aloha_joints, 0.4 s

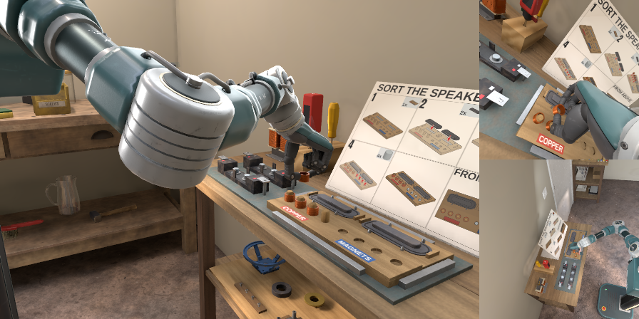R joints 34 60 -46 113 37 -66 48, 529 -236 74, 0 0 -100, 100 0 0, 10, tips 17 29 107, 18 63 108, 6 45 63, -10 43 56, -22 42 51. Torso joints 727. Base. Camera 58 -802 334, 46 84 -28, 88 -48 0
[0.592, 1.039, -0.801, 1.980, 0.653, -1.158, 0.830, 0.10, 0.017, 0.029, 0.107, 0.018, 0.063, 0.108, 0.006, 0.045, 0.063, -0.010, 0.043, 0.056, -0.022, 0.042, 0.051, 0.727, 0.000, 0.000, 0.000]

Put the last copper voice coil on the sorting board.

[0.485, 1.241, -0.749, 1.934, 0.787, -0.939, 0.739, 0.00, 0.018, 0.035, 0.104, 0.020, 0.054, 0.104, 0.006, 0.045, 0.063, -0.010, 0.043, 0.056, -0.022, 0.042, 0.051, 0.727, 0.000, 0.000, 0.000]
